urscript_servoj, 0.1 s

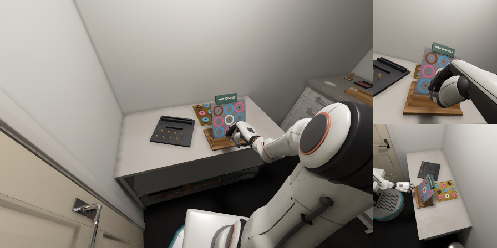R joints 22 9 138 -49 -47 65, 594 -20 161, 34 34 -88, 93 1 36, 0, tips 21 56 176, 34 75 178, 9 76 178, -14 58 86, -31 57 77. Torso joints 529. Base. Head 8 45. Camera 22 167 799, 71 10 -70, 13 -99 0
servoj([0.3770, 0.1653, 2.4127, -0.8521, -0.8130, 1.1375])
rq_move(255)
set_thumb([0.021, 0.056, 0.176])
set_index([0.034, 0.075, 0.178])
set_middle([0.009, 0.076, 0.178])
set_ring([-0.014, 0.058, 0.086])
set_little([-0.031, 0.057, 0.077])
set_torso([0.529])
set_base([0.000, 0.000, 0.0000])
set_head([0.1346, 0.7771])

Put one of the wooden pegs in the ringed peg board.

servoj([0.4841, 0.2861, 2.3568, -0.7790, -1.0632, 1.0349])
set_thumb([0.022, 0.059, 0.175])
set_index([0.033, 0.073, 0.177])
set_middle([0.009, 0.075, 0.176])
set_little([-0.030, 0.057, 0.077])
set_base([0.000, 0.000, -0.0001])
